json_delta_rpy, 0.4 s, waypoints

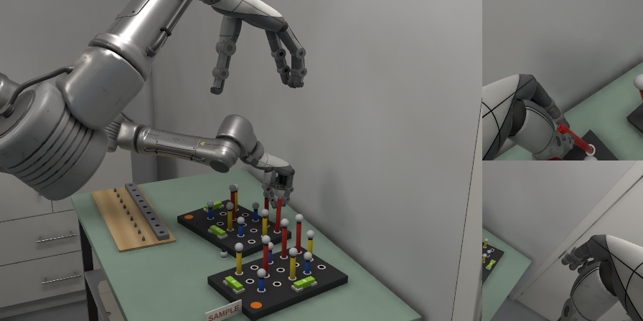R 538 -427 564, 0 0 -100, 100 0 0, 104, tips 9 -10 133, 25 112 135, 7 113 135, -11 113 131. L 838 61 104, 5 -1 -100, -100 -2 -5, 1, tips 17 -38 134, 17 -61 135, 7 -49 67, -11 -47 60. Base. Camera 148 -1282 792, 37 86 -36, 92 -40 0

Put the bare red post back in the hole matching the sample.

{"right": {"position": {"x": 0.0, "y": 0.1, "z": 0.0}}, "left": {"position": {"x": 0.2, "y": 0.0, "z": -3.8}, "grip": 0.00, "thumb": {"thumb_x": 0.0, "thumb_y": -13.7, "thumb_z": -4.1}, "index": {"index_x": 1.9, "index_y": 13.1, "index_z": -4.8}, "middle": {"middle_x": -0.1, "middle_y": 0.0, "middle_z": 0.4}, "ring": {"ring_x": 0.0, "ring_y": -0.1, "ring_z": 0.0}}}
